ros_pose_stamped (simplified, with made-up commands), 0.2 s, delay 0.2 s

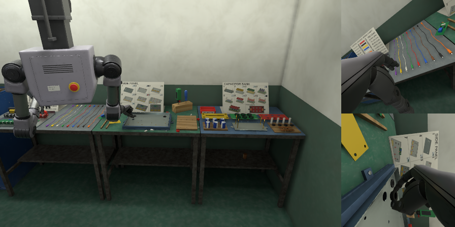R 602 -305 839, 11 -68 -73, 99 0 14, 11, tips 14 29 124, 22 65 125, 5 45 63, -12 43 56, -28 40 51. L 460 309 1008, 0 0 -100, -100 0 0, 96, tips 15 12 123, 26 -105 124, 5 -106 125, -16 -106 122, -40 -102 103. Base. Camera -1129 -309 1599, 90 -17 -40, -19 -98 -1
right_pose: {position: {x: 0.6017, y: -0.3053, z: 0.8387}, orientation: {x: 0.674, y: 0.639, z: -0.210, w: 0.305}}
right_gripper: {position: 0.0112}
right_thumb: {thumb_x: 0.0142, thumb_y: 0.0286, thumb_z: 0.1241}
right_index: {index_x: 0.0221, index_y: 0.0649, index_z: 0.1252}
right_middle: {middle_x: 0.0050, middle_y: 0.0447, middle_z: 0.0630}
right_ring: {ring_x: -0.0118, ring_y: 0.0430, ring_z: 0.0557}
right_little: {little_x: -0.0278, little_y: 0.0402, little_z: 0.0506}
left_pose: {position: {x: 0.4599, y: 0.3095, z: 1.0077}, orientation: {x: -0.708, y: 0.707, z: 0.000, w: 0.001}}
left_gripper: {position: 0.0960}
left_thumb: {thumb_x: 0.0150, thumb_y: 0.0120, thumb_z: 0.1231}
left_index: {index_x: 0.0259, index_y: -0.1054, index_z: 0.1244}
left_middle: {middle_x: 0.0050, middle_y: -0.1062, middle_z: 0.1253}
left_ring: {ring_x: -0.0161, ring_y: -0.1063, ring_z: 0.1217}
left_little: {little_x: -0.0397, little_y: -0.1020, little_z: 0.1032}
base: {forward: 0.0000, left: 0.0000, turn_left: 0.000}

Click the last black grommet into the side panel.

right_pose: {position: {x: 0.6001, y: -0.3068, z: 0.8383}, orientation: {x: 0.674, y: 0.639, z: -0.209, w: 0.305}}
right_gripper: {position: 0.0000}
right_thumb: {thumb_x: 0.0173, thumb_y: 0.0454, thumb_z: 0.1192}
right_index: {index_x: 0.0201, index_y: 0.0484, index_z: 0.1194}
right_middle: {middle_x: 0.0050, middle_y: 0.0448, middle_z: 0.0630}
right_ring: {ring_x: -0.0117, ring_y: 0.0431, ring_z: 0.0556}
right_little: {little_x: -0.0276, little_y: 0.0403, little_z: 0.0505}
left_pose: {position: {x: 0.4597, y: 0.3095, z: 1.0076}, orientation: {x: -0.708, y: 0.707, z: 0.001, w: 0.000}}
base: {forward: 0.0001, left: -0.0001, turn_left: 0.000}
